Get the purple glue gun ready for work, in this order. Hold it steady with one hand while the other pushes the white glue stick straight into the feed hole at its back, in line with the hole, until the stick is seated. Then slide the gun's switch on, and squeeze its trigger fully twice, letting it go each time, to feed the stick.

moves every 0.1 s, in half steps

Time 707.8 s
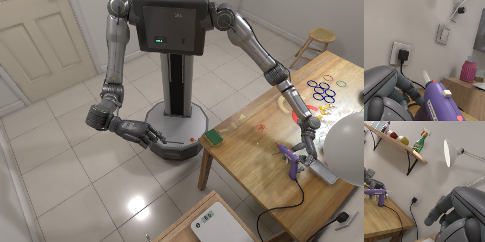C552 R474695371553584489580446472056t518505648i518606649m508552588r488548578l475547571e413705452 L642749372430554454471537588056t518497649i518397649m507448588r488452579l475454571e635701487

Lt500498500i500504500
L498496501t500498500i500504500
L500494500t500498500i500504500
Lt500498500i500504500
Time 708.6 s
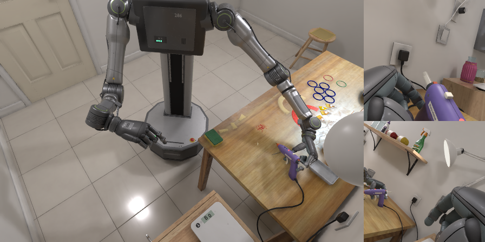C552 R474695371553584489580446472056t518505648i518606649m508552588r488548578l475547571e413705452 L642749372430554454471537588046t518491649i518407650m507448588r488452579l475454571e635701486

Li500499500
Lt500496499i500506499
Lt501484499i502519497m500500497r500500497l500499497
Lt501472497i503530494m500500496r500500496l501500497
Lt502468495i504531492l501500497
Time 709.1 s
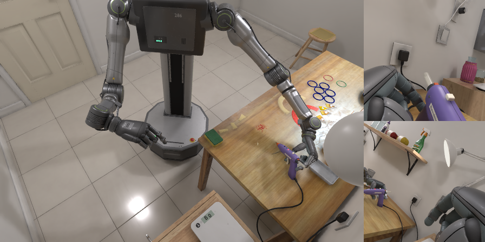C552 R474695371553584489580446472056t518505648i518606649m508552588r488548578l475547571e413705452 L642749371430554454471538588035t519483648i519413649m507448585r488452576l475453569e635701486

Lt502467494i504533491m500500496r500500497l501499497
Lt501469493i503532490m500500496r500500497l501500497
Lm500500496r500500497l500500497
Lt501477496i502524494l500500498
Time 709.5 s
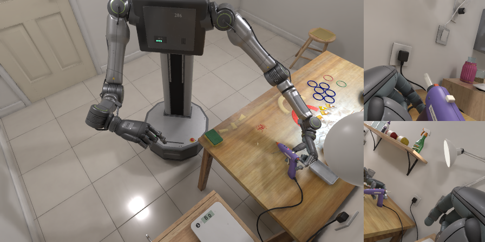C552 R474695371553584488580446472056t518505648i518606649m508552588r488548578l475547571e413705452 L642749372430554454471538588031t518481648i517415648m507448580r488452572l475453565e635701486

Lt501492499i502508499m500500501r500500501l500500501
L497500504t501500500i502500500m500500503
Lt501501500i502500500
L496498505t501498500i501502500m500500501
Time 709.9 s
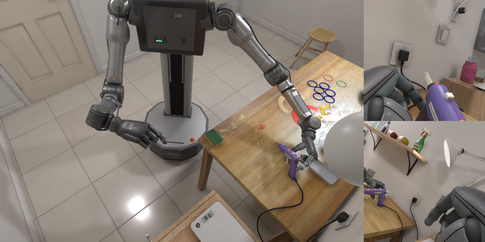C552 R474695371553584489580446472056t518505648i518606649m508552588r488548578l475547571e413705452 L642749372430554454471537588041t519488648i520409649m507448583r489452574l475453566e635701487

L496498505i500503500
L497498506t500497500i500502500
L497498506t500500499i500496500m500500502r500500502l500500502
L497498506t499503500i499491499m500500504
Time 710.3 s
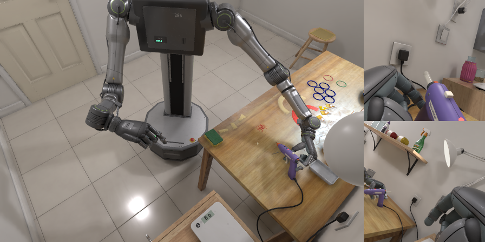C552 R474695371553584489580446472056t518505648i518606649m508552588r488548578l475547571e413705452 L642749372430554454471538588044t519489648i519406650m507448583r489452574l475453567e635701487

Lt499503500i498491499m500500504r500500502l500500502
Lt499503500m500500503r500500502l500500502
Lt499500500i500499500m500500502r500500502l500500502
Lt500498500i500501500r500500502
hold
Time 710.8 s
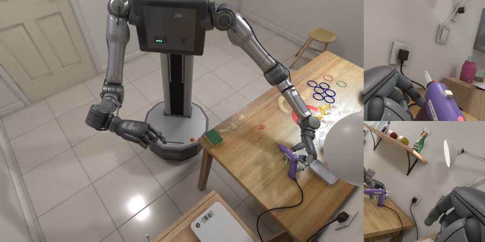C552 R474695371553584489580446472056t518505648i518606649m508552588r488548578l475547571e413705452 L642749373430554454471537588049t518491648i518399649m507448588r489452578l474453570e635701488

Lt501497500i500503500
L498496501t500495500i500506500
Lt500495500
L499494498t500499500i500505500
Li500505500
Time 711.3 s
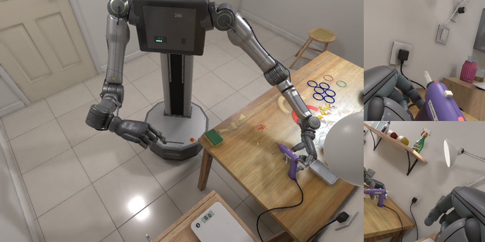C552 R474695371553584489580446472056t518505648i518606649m508552588r488548578l475547571e413705452 L642749372430554454471537588045t518489648i518405649m507448588r489452578l474453570e635701487

L499494498
L500494500t500492500i500505500
L500494500t501478498i502516498m500500497r500499497l501500498
L499494498t502466495i503527495m500500496r500500496l501500497
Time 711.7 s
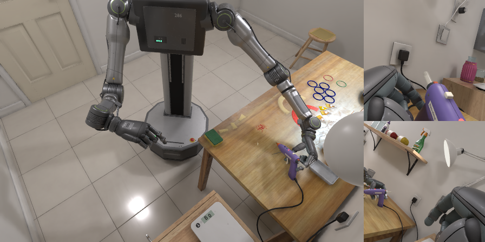C552 R474695371553584489580446472056t518505648i518606649m508552588r488548578l475547571e413705452 L642749372430554454471537588041t518487648i518408649m507448588r489452577l475453570e635701487

Lt503466494i504530493
L497494499t503467493i504532491m500500496r499500497l501499497
L498494501t503469493i503532491m500500496r499500497l501499497
L500494500m500500496r500500497
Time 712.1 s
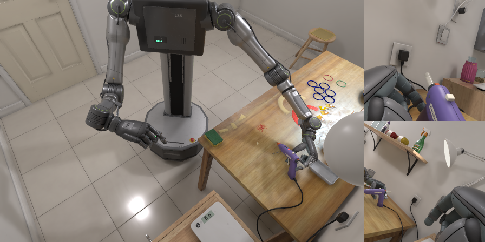C552 R474695371553584489580446472056t518505648i518606649m508552588r488548578l475547571e413705452 L642749371430554454471537588030t517479648i518413649m507448581r488452572l475452565e635701486

Li503531491m500500496r500499497l500500497
L498496501t504468492m500500496r500499497
Lr500499497l500500497
Lm500499497r500499497l500499498
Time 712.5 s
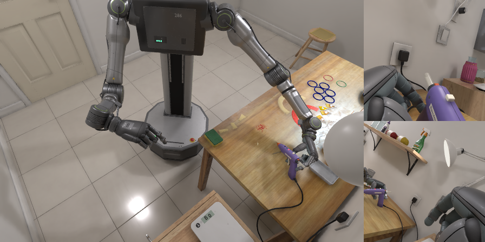C552 R474695371553584489580446472056t518505648i518606649m508552588r488548578l475547571e413705452 L643749371430554454471538588030t518479648i518414649m507448577r488451569l475452562e635701486

hold
Lt503476495i503523494
Lt501492499i501508499m500501501r500500501
L497496504t500501500i500499500l500501501
hold
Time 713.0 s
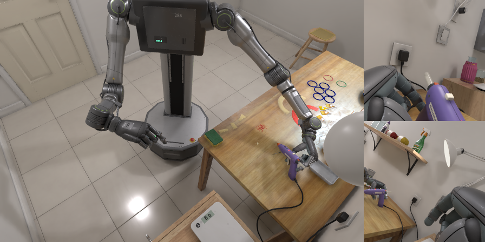C552 R474695371553584489580446472056t518505648i518606649m508552588r488548578l475547571e413705452 L642749371430554454471538588039t517485648i518409649m507448576r489451568l474452562e635701486

L497496506t500497500
L497496506t501495500i500503500
L497498506t501497500i500502500
L497498506t501499500i500498500m500500504r500501502l501500502
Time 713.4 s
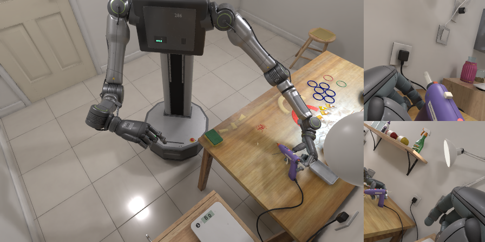C552 R474695371553584489580446472056t518505648i518606649m508552588r488548578l475547571e413705452 L642749372430554454471538588043t517488648i518406649m507448577r489451569l474452562e635701486

L497498506t501501500i500494500m500500507r500500504
L498496505t501504499i500490499m500500507r500501504l501501506
L501492506t502509499i501486499m500500507
L511486512t501511500i500488500m500500505r500500502l500501504
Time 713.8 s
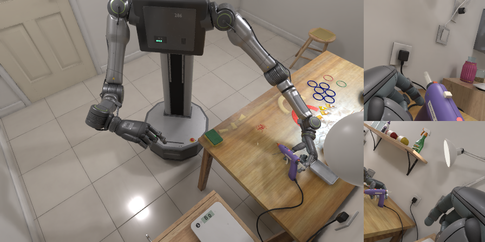C552 R474695371553584489580446472056t518505648i518606649m508552588r488548578l475547571e413705452 L642749372430554454471537588055t518494648i518393649m507449586r489452573l475453568e635701487

L521478518t500511500i500490500r500500502l500500502
L532468526t499510500i499492500r500500502l500500502
L536456528500502500500t499510500i500492500r499500502
L537442530t500508500i500493500r499500502
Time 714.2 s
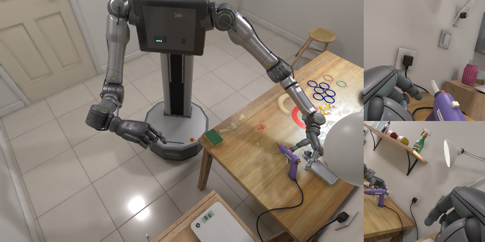C552 R474695371553584489580446472056t518505648i518606649m508552588r488548578l475547571e413705452 L648744376430554454471537588075t517508648i518381649m507449588r488452576l474453570e639698490

L539428529m500500501r500500503
L536412528
L533400527r500500502
L530390525
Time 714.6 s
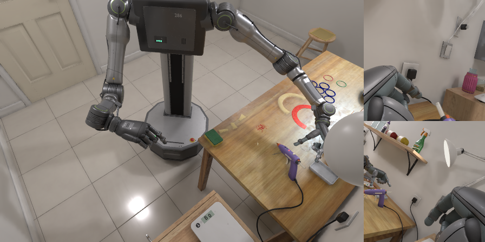C552 R474695371553584489580446472056t518505648i518606649m508552588r488548578l475547571e413705452 L655729380430554454471537588079t518510648i518379649m507449589r488452578l474453570e646689497

L525390520
L515420515
hold
L500488504
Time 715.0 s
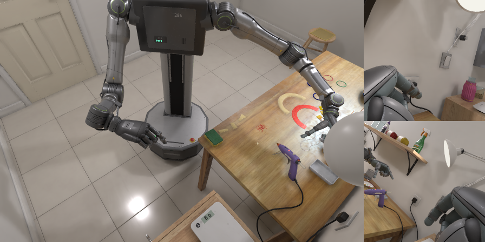C552 R474695371553584489580446472056t518505648i518606649m508552588r488548578l475547571e413705452 L658717382430555454472537588079t518510648i518379649m507449589r488452579l474453570e653679502

hold
hold
hold
hold
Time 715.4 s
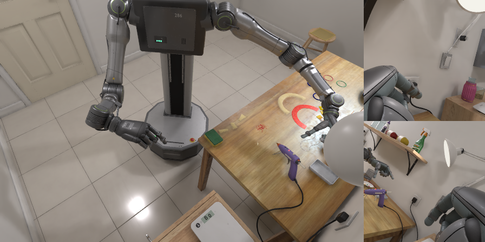C552 R474695371553584489580446472056t518505648i518606649m508552588r488548578l475547571e413705452 L658717382429554454471537588079t518510648i518379649m507449589r488452579l474453570e653679502

hold
hold
hold
hold
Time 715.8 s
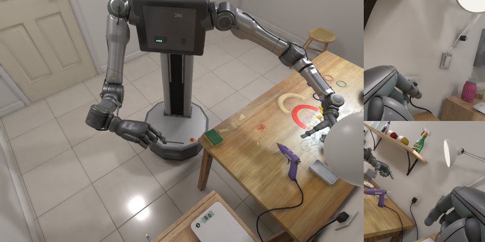C552 R474695371553584489580446472056t518505648i518606649m508552588r488548578l475547571e413705452 L658717382429554454471537588079t518510648i518379649m507449589r488452579l474453570e653679502

hold
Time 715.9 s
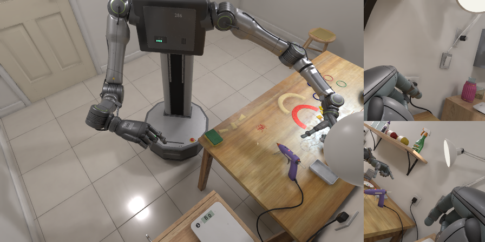C552 R474695371553584489580446472056t518505648i518606649m508552588r488548578l475547571e413705452 L658717382429554454471537588079t518510648i518379649m507449589r488452579l474453570e653679502

hold
hold
hold
hold
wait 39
done
